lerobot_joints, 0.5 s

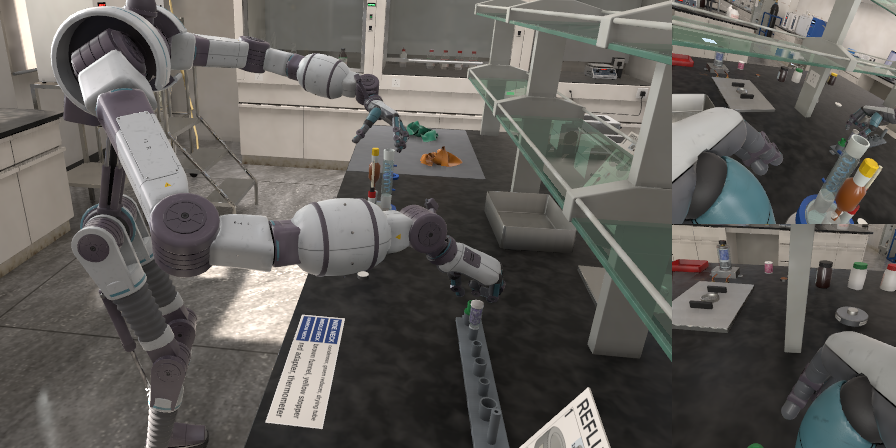R joints 44 53 -34 81 52 -45 51, 809 -459 910, 21 43 -88, 89 -45 0, 27, tips 22 25 153, 22 91 155, 9 54 93. L joints 91 58 -92 86 144 -49 -16, 700 209 1085, -40 -65 -65, -85 53 -1, 119, tips 21 14 152, 30 -130 154, 6 -130 154. Torso joints 548. Base. Camera 364 -1474 1512, 11 92 -39, 99 -11 3
{"right_j1.pos": 44.3, "right_j2.pos": 52.6, "right_j3.pos": -34.0, "right_j4.pos": 80.8, "right_j5.pos": 52.3, "right_j6.pos": -44.7, "right_j7.pos": 51.4, "right_grip.pos": 23, "right_thumb_x.pos": 21.7, "right_thumb_y.pos": 25.2, "right_thumb_z.pos": 153.2, "right_index_x.pos": 21.8, "right_index_y.pos": 90.9, "right_index_z.pos": 154.6, "right_middle_x.pos": 8.7, "right_middle_y.pos": 54.1, "right_middle_z.pos": 92.7, "left_j1.pos": 91.1, "left_j2.pos": 58.0, "left_j3.pos": -92.4, "left_j4.pos": 85.7, "left_j5.pos": 144.0, "left_j6.pos": -48.7, "left_j7.pos": -15.7, "left_grip.pos": 100, "left_thumb_x.pos": 21.2, "left_thumb_y.pos": 13.7, "left_thumb_z.pos": 151.9, "left_index_x.pos": 29.5, "left_index_y.pos": -129.7, "left_index_z.pos": 153.5, "left_middle_x.pos": 5.7, "left_middle_y.pos": -130.3, "left_middle_z.pos": 154.3, "t1.pos": 547.7, "forward.pos": 0.0, "left.pos": 0.0, "turn_left.pos": 0.0}

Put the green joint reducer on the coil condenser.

{"right_j1.pos": 44.1, "right_j2.pos": 48.2, "right_j3.pos": -35.1, "right_j4.pos": 77.2, "right_j5.pos": 48.3, "right_j6.pos": -42.4, "right_j7.pos": 51.7, "right_grip.pos": 14, "right_thumb_x.pos": 21.7, "right_thumb_y.pos": 31.0, "right_thumb_z.pos": 153.2, "right_index_x.pos": 22.8, "right_index_y.pos": 82.7, "right_index_z.pos": 154.6, "right_middle_x.pos": 8.6, "right_middle_y.pos": 54.3, "right_middle_z.pos": 92.2, "left_j1.pos": 91.1, "left_j2.pos": 58.0, "left_j3.pos": -92.4, "left_j4.pos": 85.8, "left_j5.pos": 144.0, "left_j6.pos": -48.6, "left_j7.pos": -15.6, "left_grip.pos": 100, "left_thumb_x.pos": 21.2, "left_thumb_y.pos": 13.7, "left_thumb_z.pos": 152.0, "left_index_x.pos": 29.6, "left_index_y.pos": -129.6, "left_index_z.pos": 153.6, "left_middle_x.pos": 5.7, "left_middle_y.pos": -130.0, "left_middle_z.pos": 154.0, "t1.pos": 547.5, "forward.pos": 0.0, "left.pos": 0.0, "turn_left.pos": 0.0}
